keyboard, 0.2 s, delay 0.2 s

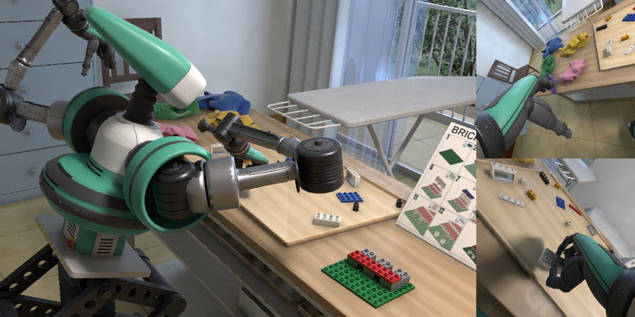R 56 674 1420, 0 100 1, 65 -1 76, 16, tips 17 25 107, 18 67 108, 7 44 63, -10 42 56, -22 41 52. L -392 430 1659, -2 100 -1, -52 -2 -85, 96, tips 15 12 123, 21 -106 124, 4 -106 125, -13 -107 122, -28 -104 102. Base. Camera 719, 2 39 92, 100 -5 0

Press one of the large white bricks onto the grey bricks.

R> d8 r9 s8 x15
